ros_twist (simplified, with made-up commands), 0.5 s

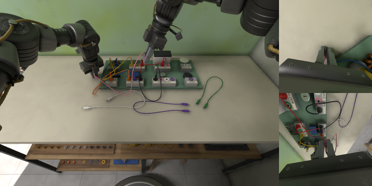R 617 -28 191, -7 34 -94, -98 -21 0, 11. L 698 267 14, 20 17 -97, 65 -76 0, 11. Base. Camera 127 0 536, 64 0 -77, 0 -100 0

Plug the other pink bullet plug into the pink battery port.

right_twist: {linear: {x: 0.008, y: -0.042, z: 0.027}, angular: {x: 0.00, y: 0.00, z: 0.01}}
right_gripper: {position: 0.000}
left_twist: {linear: {x: -0.019, y: -0.014, z: 0.098}, angular: {x: -0.11, y: 0.01, z: 0.03}}
left_gripper: {position: 0.000}
cmd_vel: {linear: {x: 0.000, y: 0.000}, angular: {z: 0.000}}
